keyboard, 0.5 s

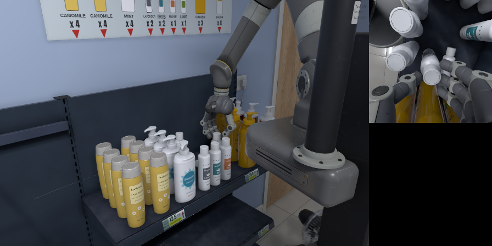R 134 422 1046, -4 100 4, -78 -6 63, 31, tips 0 -28 176, 30 26 178, 0 26 178, -30 26 178. Base. Camera 601, -1 33 94, 100 3 0

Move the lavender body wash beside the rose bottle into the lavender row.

> d1 s1 x5 index 0 -8 0 middle 0 -1 0 ring 0 -8 0
